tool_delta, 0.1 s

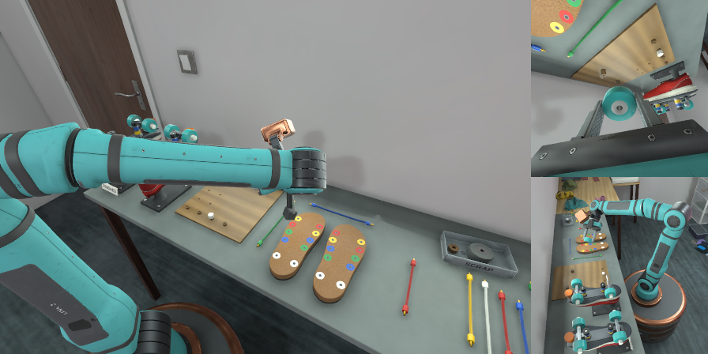R -20 431 572, -36 62 70, -89 1 -46, 53. Camera 1413, -3 59 81, 100 5 0

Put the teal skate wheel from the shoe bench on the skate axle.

R467551532487480492490
